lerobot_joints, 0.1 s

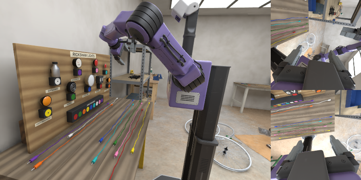R joints 158 47 53 83 69 149 149, 438 -312 509, 0 0 -100, 0 -100 0, 94. L joints 136 36 63 98 19 -67 38, 431 -32 455, -22 -84 -49, -13 -48 87, 94. Torso joints 781. Base. Camera 192 827 435, 17 -96 -22, -98 -19 6
{"right_j1.pos": 158.1, "right_j2.pos": 47.1, "right_j3.pos": 53.4, "right_j4.pos": 83.5, "right_j5.pos": 68.9, "right_j6.pos": 149.1, "right_j7.pos": 148.9, "right_grip.pos": 100, "left_j1.pos": 136.1, "left_j2.pos": 35.8, "left_j3.pos": 62.9, "left_j4.pos": 97.7, "left_j5.pos": 18.9, "left_j6.pos": -66.5, "left_j7.pos": 38.1, "left_grip.pos": 100, "t1.pos": 780.5, "forward.pos": 0.0, "left.pos": 0.0, "turn_left.pos": 0.0}

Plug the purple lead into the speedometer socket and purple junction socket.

{"right_j1.pos": 158.1, "right_j2.pos": 47.1, "right_j3.pos": 53.4, "right_j4.pos": 83.5, "right_j5.pos": 68.8, "right_j6.pos": 149.2, "right_j7.pos": 148.9, "right_grip.pos": 100, "left_j1.pos": 130.3, "left_j2.pos": 41.1, "left_j3.pos": 62.3, "left_j4.pos": 105.0, "left_j5.pos": 18.3, "left_j6.pos": -43.4, "left_j7.pos": 17.5, "left_grip.pos": 100, "t1.pos": 780.5, "forward.pos": 0.0, "left.pos": 0.0, "turn_left.pos": 0.0}
